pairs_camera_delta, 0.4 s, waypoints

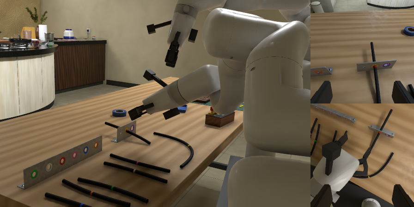R 50 -136 1060, -30 95 2, 6 0 100, 89. L -41 26 1044, -73 37 58, 56 -16 81, 89. Camera 1214, 5 -97 -23

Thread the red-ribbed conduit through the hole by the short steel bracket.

done
